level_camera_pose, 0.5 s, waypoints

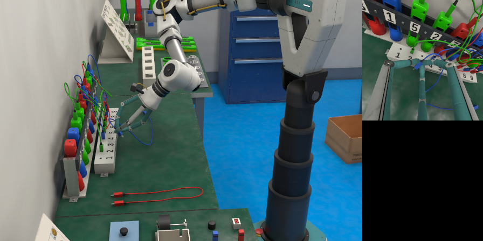R -220 756 1419, -70 71 3, 9 5 99, 5, tips 0 -15 199, 4 2 197, -7 3 197. Base. Camera 863, 0 45 89, 100 0 0
R445689605430571503509505599005t500500500i500500500m500500500 B500500500

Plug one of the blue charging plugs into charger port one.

R432692585409542502494481598005t500520493i495486496m505487496
